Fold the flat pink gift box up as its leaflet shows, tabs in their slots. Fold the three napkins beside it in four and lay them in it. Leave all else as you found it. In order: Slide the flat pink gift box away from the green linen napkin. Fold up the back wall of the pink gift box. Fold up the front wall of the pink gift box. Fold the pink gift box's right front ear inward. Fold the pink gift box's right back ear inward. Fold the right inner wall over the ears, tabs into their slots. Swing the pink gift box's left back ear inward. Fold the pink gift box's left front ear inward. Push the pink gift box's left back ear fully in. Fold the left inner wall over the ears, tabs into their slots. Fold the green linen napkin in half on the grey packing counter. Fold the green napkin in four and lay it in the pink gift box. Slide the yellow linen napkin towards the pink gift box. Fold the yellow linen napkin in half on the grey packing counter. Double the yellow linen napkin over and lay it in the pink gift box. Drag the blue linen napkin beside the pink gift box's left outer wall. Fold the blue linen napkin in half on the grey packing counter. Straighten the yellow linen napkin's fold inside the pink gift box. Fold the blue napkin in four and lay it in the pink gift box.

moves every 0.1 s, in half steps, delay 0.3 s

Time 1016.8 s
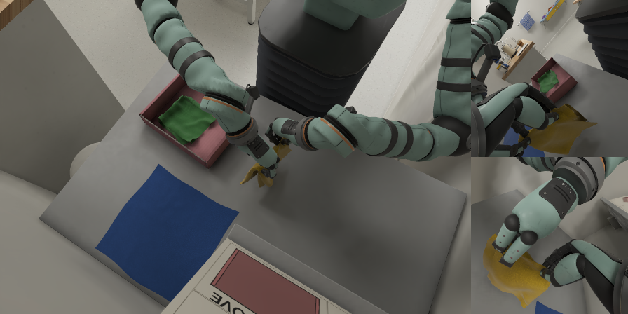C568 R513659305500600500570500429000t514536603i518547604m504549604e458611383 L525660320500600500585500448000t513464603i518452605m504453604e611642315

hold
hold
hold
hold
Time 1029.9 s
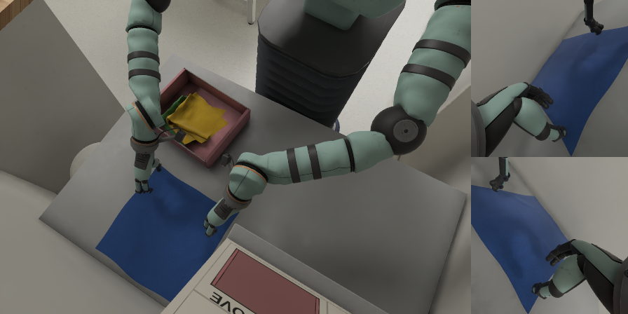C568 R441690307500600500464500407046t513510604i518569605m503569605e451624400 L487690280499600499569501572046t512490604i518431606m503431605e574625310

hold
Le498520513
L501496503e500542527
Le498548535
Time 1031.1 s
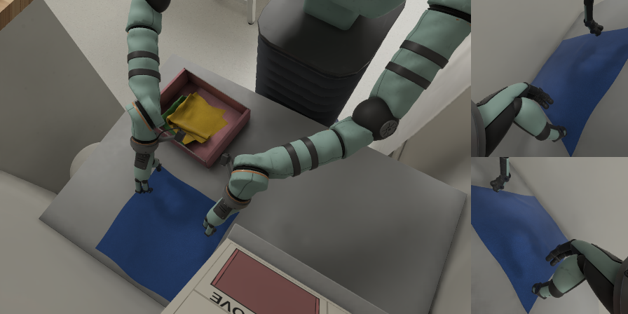C568 R441690307500600500464500407046t513510604i518569605m503569605e451624400 L487690280499600499569501572046t512490604i518431606m503431605e572642327

L504496502500500500500
hold
R504500502 L502500501
R504512502 L502512501
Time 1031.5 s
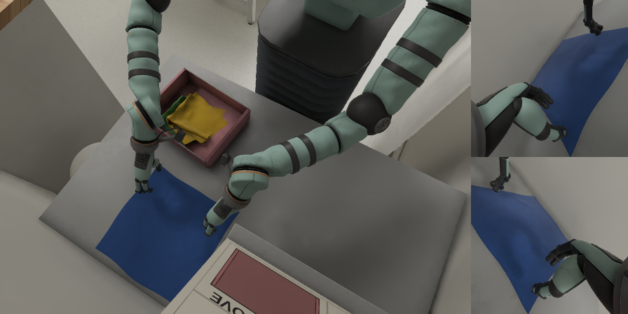C568 R441690307500600500464500407046t513510604i518569605m503569605e451624400 L487690280500600499569501572046t512490604i518431606m503431605e571643328

R502522501 L502520501
R502522501 L502520501
R502516501 L502518501
R504512502 L502512501
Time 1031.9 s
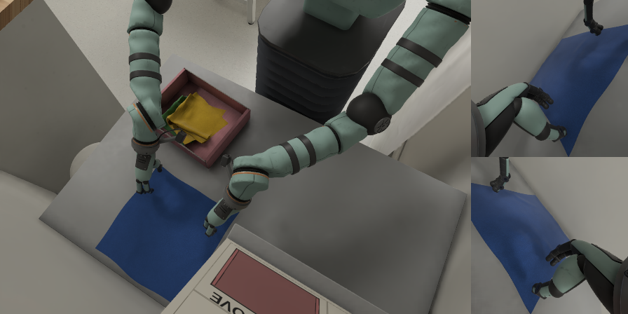C568 R442693307500600500464500407046t513510604i518569605m503569605e452625399 L487693280500600499569501572046t512490604i518431606m503431605e571643328

R506506501 L504506500
R513504497 L513502495
R520504490 L521502488
R525502486 L526502484
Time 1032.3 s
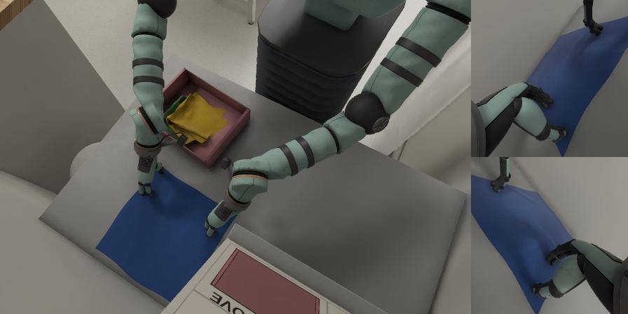C568 R442696307500600499464500407046t512510604i518569605m503569605e454626398 L487696280499600499569501572046t512490604i518431606m503431605e570643328

R528502483t502500500 L528502483
R528502483m500501501 L530502484m500499500
R531502482t503501501 L533502483
R533502483i500501501m500502501 L534502481
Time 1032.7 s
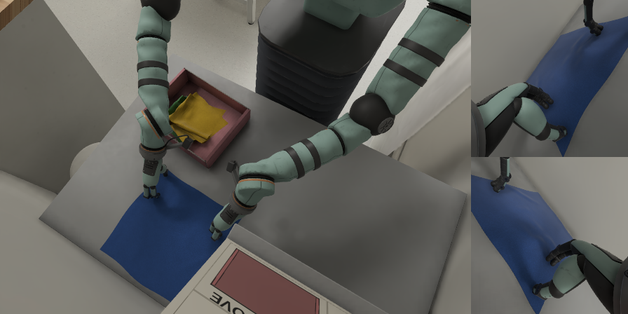C568 R446696304500600500464500407047t511509604i518569605m503568605e456627395 L491696277499600499569501572046t513490604i518431606m503431605e574644327

R536502482 L535502479e530500484
R537504480 L537502478e531500482
R541504480i500500499 L540502477e531502486
R543504481 L542502478
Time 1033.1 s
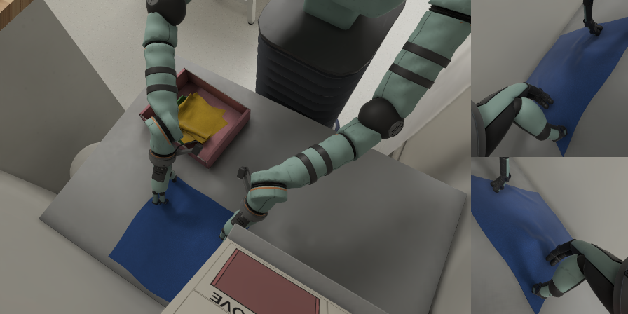C568 R453696300500600500464500407047t512510605i518569606m503569605e460628391 L498696273499600499569501572046t513490604i518431606m503431605e579645325

R544504479 L544502479t499501501
R545504480 L545502480
R547504481t503500499 L548504479
R546504483 L549504482t499501500
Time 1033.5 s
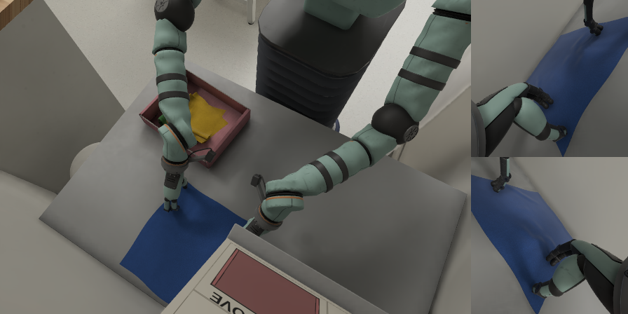C568 R461696295500600500464500407047t512510605i518569605m503569605e466628387 L506696268499600499569501573046t513490604i518431606m503431605e586646323

R547504485 L550504484
R549502491t501499500 L550504489
R552502499e517504493 L553504497
R553502506m501501501e510506498 L555504505t498501499
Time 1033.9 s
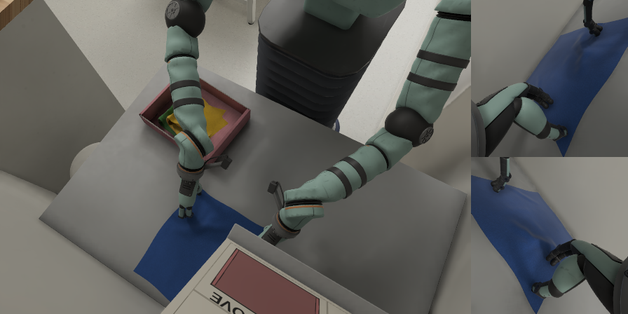C568 R471696291500600499464499407047t514510604i518569605m503569605e472628383 L516696264499600499569501573047t513490605i518431606m503431605e594647321

R555502511500500500500t500499501e509510504 L555504511
R549502518 L550504516m500501500
R545502522t499498500 L546502520m500501500
R542504527t500498500 L543502526
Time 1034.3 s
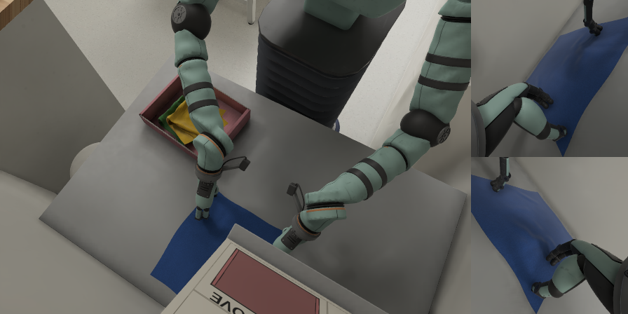C568 R482696291499600499463499407047t514510604i518569605m504570605e474630382 L527696264500600499569501573046t512490604i518431606m503430605e605649323

R540504531 L540502528
R540502533 L538502532
R535502533t500497501 L537502534t500502501
R532502534t500497500m500500499 L534502535t501502501
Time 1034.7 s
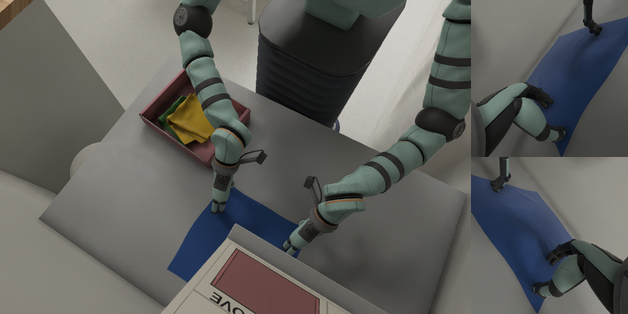C568 R492696296499600499464499407047t513511604i518569605m504570606e474634386 L537696269499600499569501573047t512490604i518431606m503431605e614652327

R530502535t500497500 L532502534
R528504534e497512516 L529504532
R524502532m499500500 L527504531
R523502529 L525504530t501502500
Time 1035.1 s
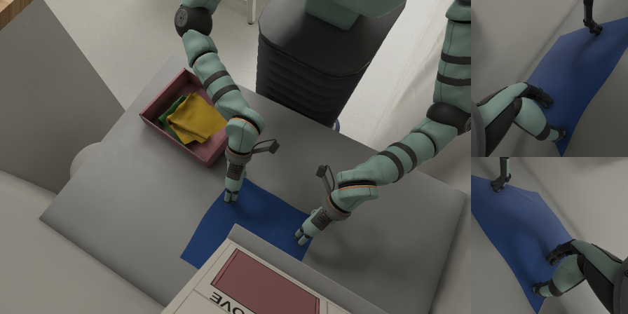C568 R499696303500600499463499407047t512510605i518569605m504570605e473638390 L544696276499600499569501572046t512490605i518431606m503431605e623653332

R522502528 L523504529t501503500
R520502528t501498500m500499500 L523504527t502503500
R518502527 L519504525
R516502526 L517504524
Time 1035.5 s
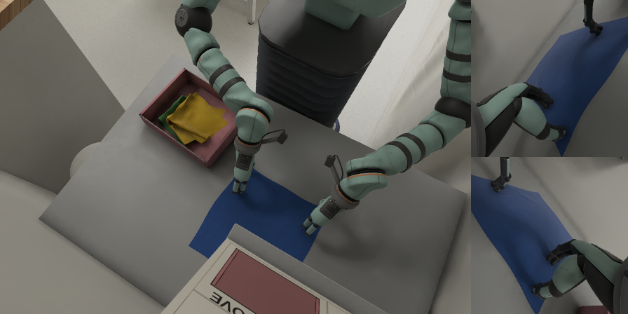C568 R504696309500600499464499407048t512509604i518569605m503570605e473640393 L549696282500600499569501572046t512489604i518431606m503431605e629654337

R512502521 L514504522
R507502512t501499500 L509502513
hold
Lt501503500
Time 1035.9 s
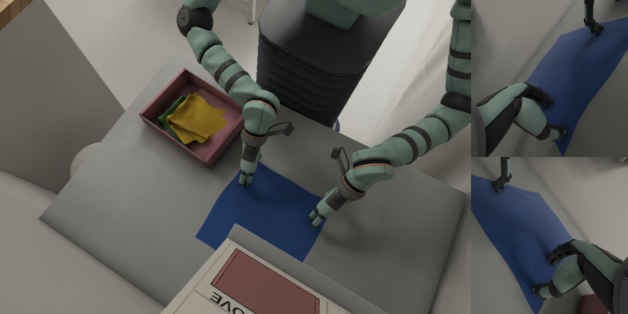C568 R507696314500600499464499407048t513509604i518569605m503569605e473643397 L552696286500600499569501573046t513490604i518431606m503431605e633654340

Rm500500501 Lm500499500
R499498502t501500501 L501500503
R499492502 L501492503
R498484499 L500484500t500502500
R495478496500502500500t500501500 L495480496500498500500t499500500
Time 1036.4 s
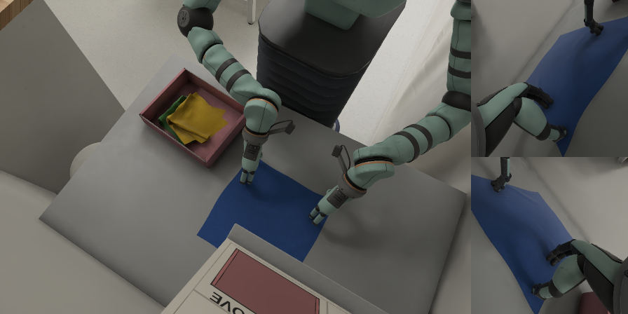C568 R508696314500600499464499407048t513508604i518569605m503569605e473643397 L553696287500600499569501572047t513491604i518431606m503431605e633654341

R492480494500504500500 L493480492500496500500t499498500
R487484489498504499500e495488488 L491482487500492500500
R484484483498506499500 L487484480500490500500
R477486478500508500500 L484486474500490500500
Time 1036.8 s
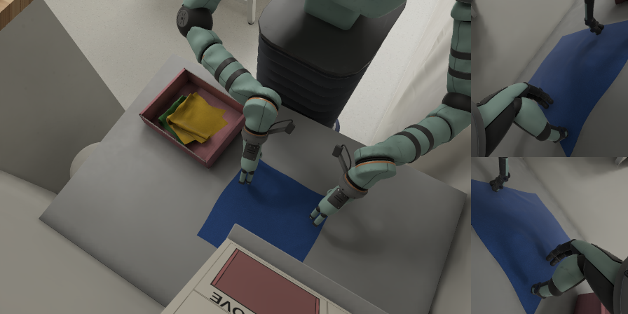C568 R507693313500600500462500407048t513509605i518569605m503569606e473642396 L552693285500600500568501574049t513492604i518431606m503431605e632654339

R474490476500508500500 L482490469497490501500
R476494477500508500500 L484494470498490499500
R476496477500508500500 L483496472500490500500
R475498474499506502500 L481498471500490500500
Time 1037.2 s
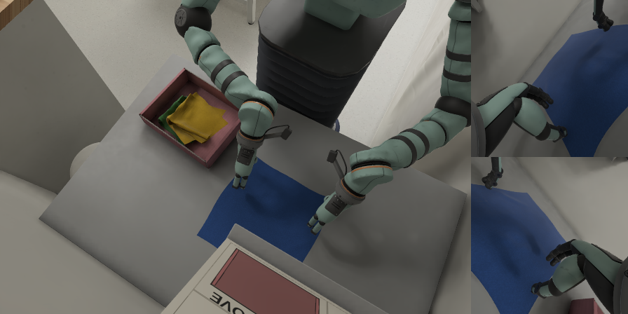C568 R502690308500600499457500410048t513509605i518569605m503569606e472640393 L549691279499600499562501579047t513491604i518431606m503431605e627654336

R475502474499506502500 L481500471500492500500
R477502478 L482502473497494501500
R482504482498504499500 L486504478497494501500
R488506488498504499500 L491506487500494500500
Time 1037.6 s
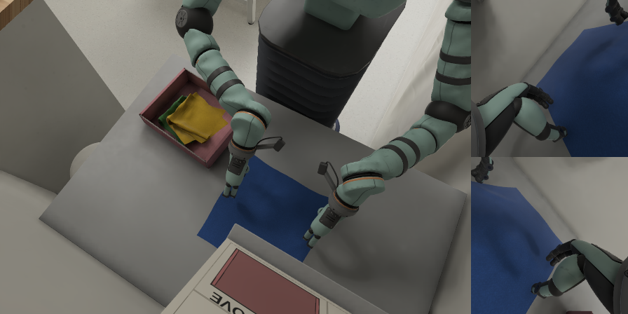C568 R497691301500600500453499412048t513509605i518569605m503569606e474637389 L545691272500600500556500583047t513491604i518431606m503431605e620654332

R493508492 L493508492
R495512497500502500500 L495512496
R497514501 L498514499
R500512500 L499512502
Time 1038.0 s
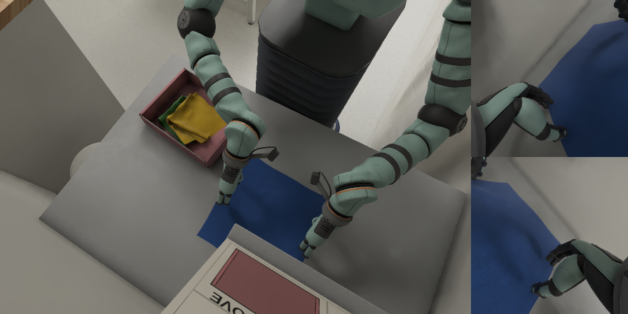C568 R494693298500600499451499413048t513509605i518569605m503569606e476636387 L542693268499600500553501585047t513491604i518431606m503431605e616654331

R501508503 L499506502
R500504504 L499502502
R499504502 L501504503
R499504502500500500500m500500499 Lm500501500
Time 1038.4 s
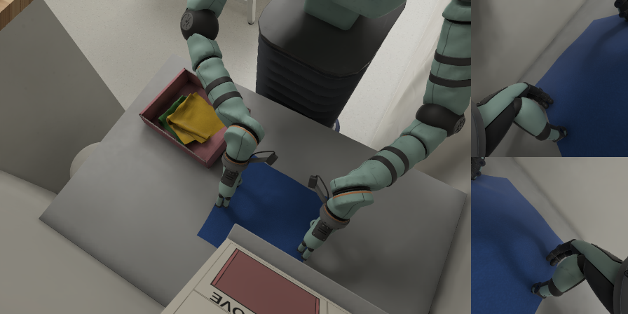C568 R494696297500600499450499413048t513509605i518569605m503569606e477636386 L542696268499600500553501585047t513491604i518431606m503431605e615654331

Rt499500499 Lm500501500
hold
hold
Rm500500501
Rt499501500
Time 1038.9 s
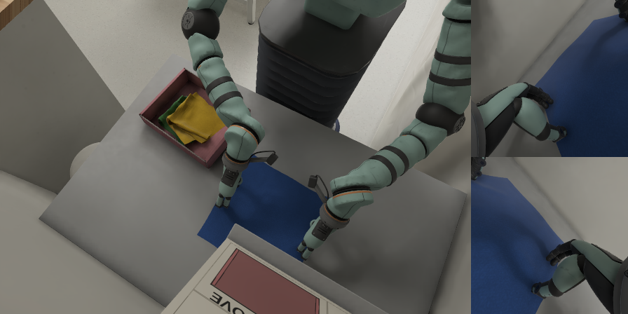C568 R494696297500600499450500413048t513509604i518569605m503569604e478636386 L542696268499600500553501585047t512491604i518431606m503431605e615654331

Rt500503501i500497501m500498501 Lt500499500
Rt500509500i500495500m500498500 Lt501488499i499507499m500503500
Rt501519498i500488499m500494499 Lt502479497i499514498m500507499
Rt502526494i500484497m500492498 Lt502474494i499517497m500509498
Rt502518496i500489498m500493499 Lt501483496i500511498m500508499
Rt500506499m500495500 Lt500496500i500504500m500505500
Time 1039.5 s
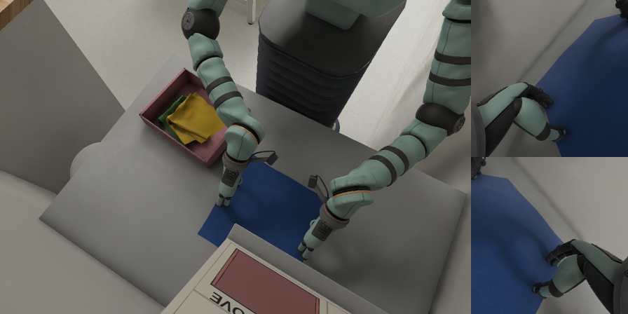C568 R494696297500600499450499413037t513515604i518564605m503567605e478636386 L542696268499600500553501585034t513483604i517438605m503434605e615654331

Rt499497502i500500501m500497501 Lt499504502i500499501m500503501
Rt499494503i500502502 Lt499506503
Ri500502501m500499501 Lt499505502m500501501
Rt500493502i500504501m500502501 Lt500507502i501496501m500498501
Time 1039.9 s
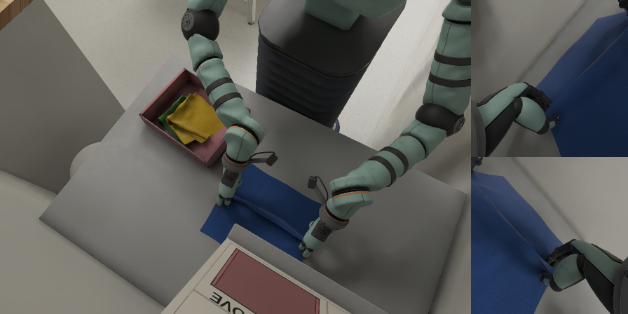C568 R493696297500600499450499413013t514531601i518553603m503559603e478637386 L542696267499600499553501585011t514469601i517447603m503442603e615654331

Rt500489501i500508501m500505501 Lt500511502i501492502m500494502
Rt499487501i500510501m500506501 Lt500514501i501490501m500493501
Rt499488501i500509501m500506501 Lt499513501i500491501m500493501
Rt500490501i500507501m500505501 Lt499511501i500492501m500495501
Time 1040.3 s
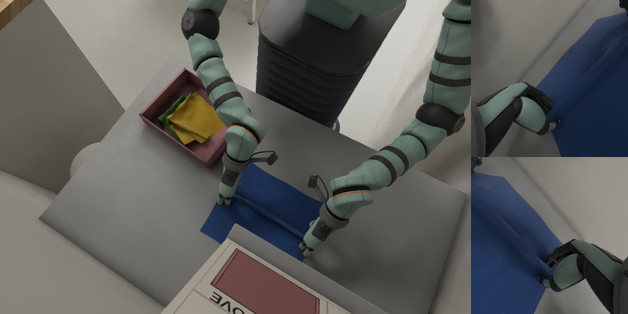C568 R494696297500600499450499413021t513525603i518557605m503560604e478636386 L542696268499600499553501585019t513474603i518444604m504441604e615654331

Rt500492501i500505501 Lt500509501m500496501
Ri500504500 Li500496500
Rt500501500i500500499m500501500 Lt500499500i500500499m500499500
Rt501511499i500493499m500497500 Lt501489499i500507499m500503499
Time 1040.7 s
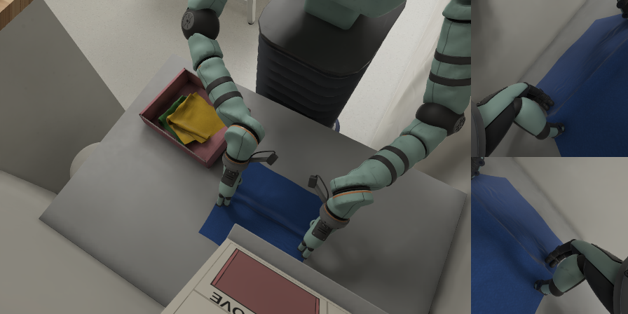C568 R494696297500600499450499413039t513513605i517565606m503565605e478636386 L542696268499600499553501585039t512486604i518435606m504435605e615654331

Rt502521496i500487498m500494499 Lt501480497i500513498m500506499
Rt502529492i500483496m500491498 Lt502472492i500517496m500509498
Rt502524492i500485496m500491498 Lt502476492i500515496m500509498
Rt501512496i500492498 Lt501487496m500507499
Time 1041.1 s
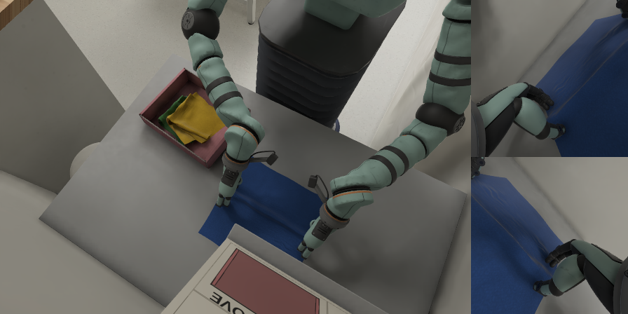C568 R494696297500600499450499413028t513520604i517560605m503563605e478636386 L542696268499600500553501585029t513480604i518440605m504437605e615654331

Rt500499502i500499501m500497501 Lt500501502i500501501m500503501
Rt500496502i500500501 Lt500504503i500500502
Rt499494503i500501502 Lt499506503i500499501
Rm500500501 Lm500500501
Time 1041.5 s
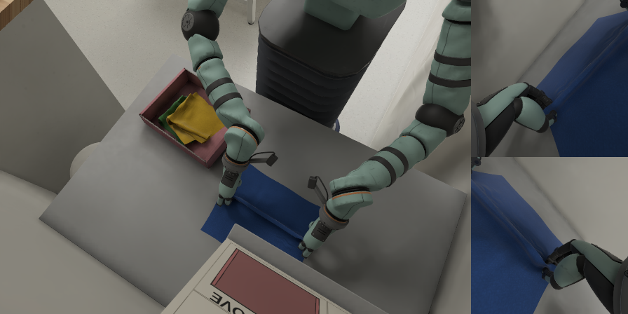C568 R493696297500600499450499413002t514538600i518549603m503554603e478637386 L542697267499600499553501585001t514462599i518451603m504446603e615654331

Rt499494502i500503501m500502501 Lt499506502i500496501m500499501
Rt499491502i500507501m500503501 Lt499509502i500494501m500497501
Rt500489502i500508501m500504501 Lt500511502i500492502m500496502
Rt500490502i500508502 Lt500511502m500496502
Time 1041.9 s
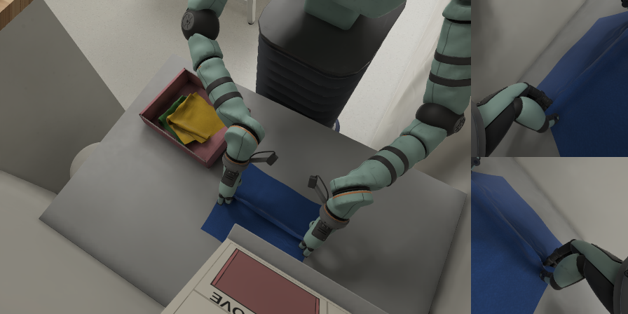C568 R494696297500600499450499413007t513532603i518549604m503554604e478637386 L542696268499600499553501585007t513468602i518450604m504446604e615654331

Rt500491501i500506501m500503501 Lt500510501i500494501m499496501
Rt500496501i500501501m500500501 Lt500506501i500498501m499499501
Rm500500501 Li500498501m499499501
Rt500506500i500497500m500499500 Lt500494500i500503500m500502500
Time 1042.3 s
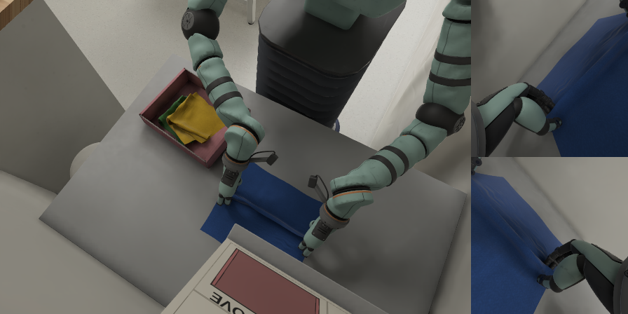C568 R494696297500600499450499413021t513523604i518557605m503558605e478636386 L542696268499600499553501585021t513477604i518443605m504443605e615654331

Rt501513497i500493498m500497499 Lt501485497i500508498m500504499
Rt502520494i500489496m500494498 Lt502478493i500513495m500507497
Rt502522491i500486495m500492497 Lt503477491i499514495m500508497
Rt501515494 Lt502486494
Rt501509497i499493498m500498500 Lt501491496i500506498m501503500
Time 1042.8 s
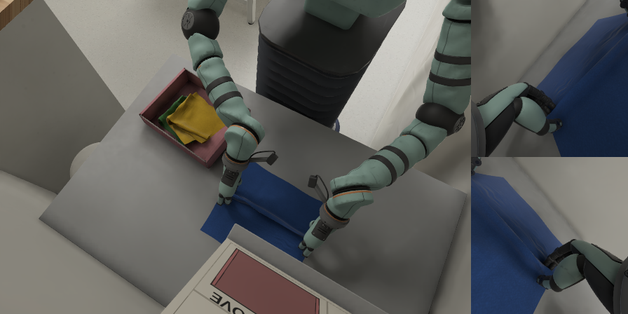C568 R494696297500600499450499413011t513530603i517552604m504555604e478637386 L542696268499600499553501585011t513470603i518448604m503446604e615654331

Rt501506498i499495499 Lt501492497i500506498
Rt501510496i499491497m500498500 Lt501488495i500509497m500504499
Rt502515493i499487495m500495499 Lt502485493i500511496m500505499
Rt502516492 Lt502484493i500512496
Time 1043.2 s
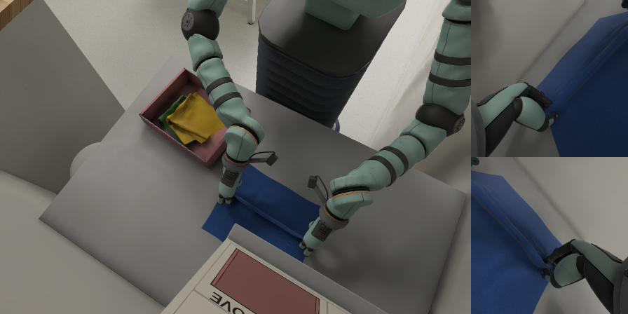C568 R494696297500600499450499413000t513537601i518548603m503550603e478637386 L542696268499600499553501585000t514463601i517452603m504450603e615654331

Rm500495499 Li499513495m500505498
Rt503517492i500486495 Lt501483492m500505498
Ri500486494 Li499514495m500505498
Rt503518491i500485494m501496498
Rm501495498 Li499514494
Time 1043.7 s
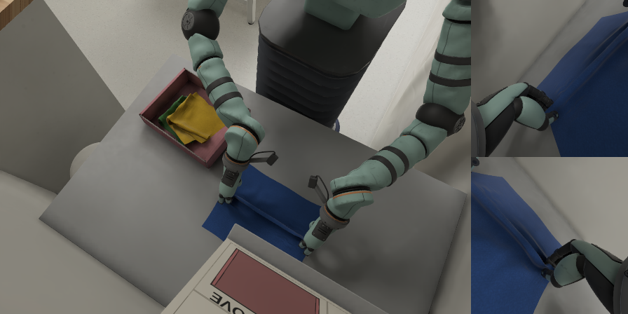C568 R494696297500600499450499413000t513537602i517548604m503547603e478637386 L542696268499600499553501585000t514463602i517451604m503452603e615654331

Lt502482491m501506498
Rt503518491m500495498
Li499514494
Rt503519491
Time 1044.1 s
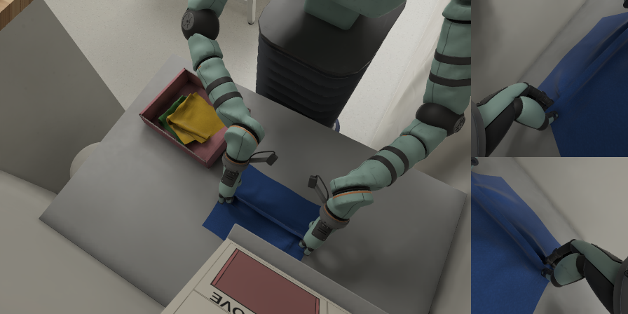C568 R494696297500600499450499413000t513538602i519547604m504547603e478637386 L542696268499600499553501585000t513463601i518453604m503453603e615654331

Ri497486494m500495498
R499498502 L501500503
R499492502 L501492503
R496482503i501484493m500494497e490490497 L502484501501498498500
R498476504500498500500 L500476500t502482491
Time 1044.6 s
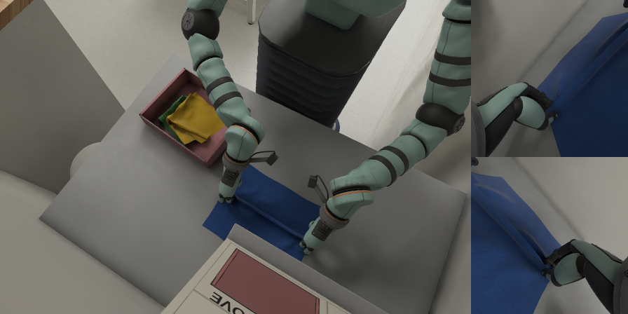C568 R494696297500600499450499413000t511538602i515548604m504547604e478637386 L542696268499600499553501585000t514463602i518452604m504453604e615654331

R500474504503498499500t506519490 L501472503
R498472504 L503472504501500498500
R498472504503500499500 L501472503i499515493
R500472504 L501472503504500497500
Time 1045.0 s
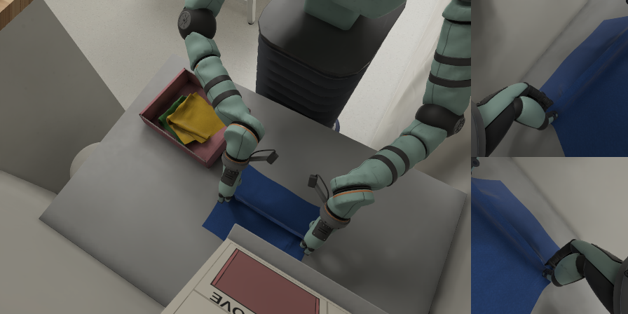C568 R494692297500600500451500413000t510538602i514548604m503547604e476635386 L542692268500600500552500585000t514462602i518452604m504454604e615654331

R500472504503500499500 L501470503t502482491m500506497
R499470506504500497500 L503470504504500497500
R501468507504500497500 L504470506504500497500
R503470508504500497500 L504468506504500497500
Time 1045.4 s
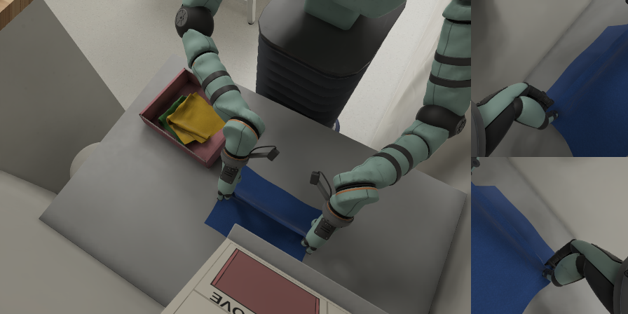C568 R494686298501600502451502413000t510538602i514548604m503547604e474634385 L542687268501600502552498585000t515462602i520452604m504454604e614653329

R503470508504500497500 L504466506504500497500
R505468509506500496500 L505466509504500497500
R505468512506502496500 L506468510506502496500
R508466515506502496500 L507466512507502495500
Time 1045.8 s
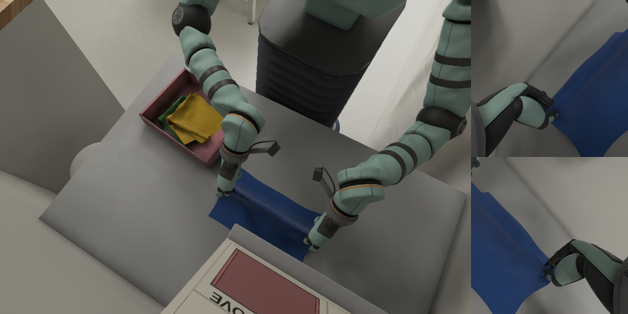C568 R494680299503600505451505413000t510538602i514548604m503547604e473632385 L543680269503600505552494585000t515462602i520452604m504454604e614652328

R509466518508500497500e492488494 L510466516507500495500
R510468520509500495500 L512466517507500495500e500492487
R512470521507502495500 L512468517507502495500
R514472522507502495500 L513470520509502495500
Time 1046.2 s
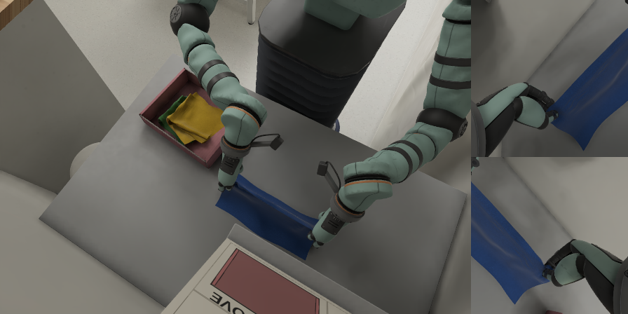C568 R496673301506599510450511414000t510538602i514548604m503547604e472631385 L545674272506599510553489584000t515462602i520452604m504454604e613651326

R515474523509500495500 L514474520509500495500
R514476525508500497500 L515474523507500495500
R517476528506502496500 L518474527507502495500
R518478531507502495500 L519476529507502495500
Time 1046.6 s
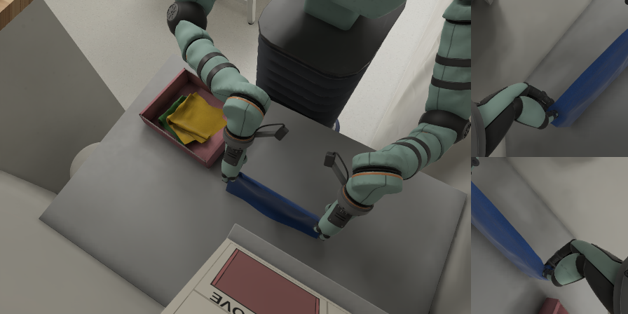C568 R499668306510598516450518415000t510538602i514548604m503547604e471630384 L548668275510598515553482583000t515461602i520452605m504454604e614650324

R519480534509500495500 L520480532507502495500
R521482535509500495500 L522484533509500495500
R521486535507502495500 L524488534510500494500
R521492535507502495500 L524492534507500495500
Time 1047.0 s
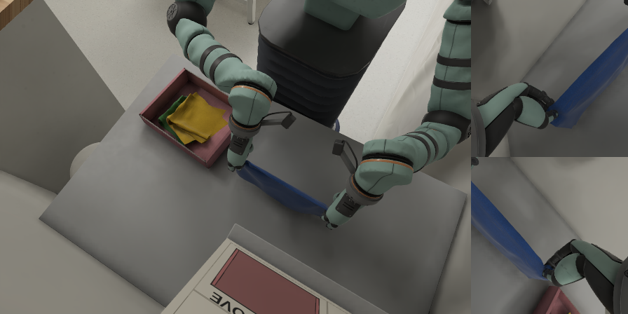C568 R504663312513597521450524417000t510538602i514548604m503547604e471630385 L552663282513597520553476581000t515461602i520452605m504454604e615649324

R523496536508500497500 L523496536507500495500
R522496537508500497500 L523498536507500495500
R522498537506500496500 L523498536506500496500e535488497
R522498537506500496500 L524496536506500496500e542480492
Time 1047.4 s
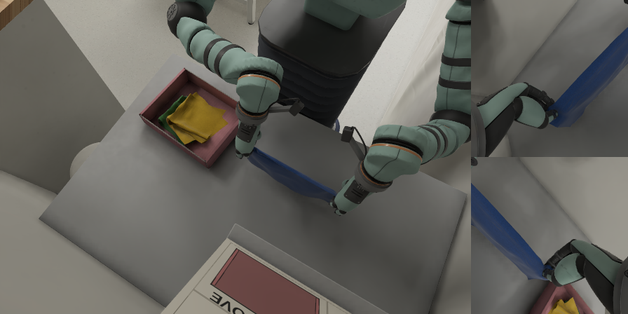C568 R509662319516595526450530419000t510538602i514548604m503547604e471632386 L557662289517595525552470580000t515461601i520452605m504454604e620648324

R524498538506500496500 L524498536506500496500e538480494
R524498538506500496500 L524498536506500496500e533486501
R519500534506500496500 L522498533506500496500e526490502
R510500520 L511498519
